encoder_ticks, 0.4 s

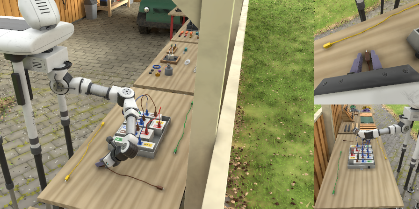R joints -15 81 103 85 52 102 118, 560 -236 24, -77 12 -62, 16 99 0, 26. Torso joints 684. Base. Camera 1152 -1315 1026, -24 84 -48, 96 28 2
1879,2973,3218,3016,2645,3203,3391,26,684,0,0,2048

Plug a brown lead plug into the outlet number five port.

1887,2968,3224,3008,2655,3207,3402,0,684,0,0,2048
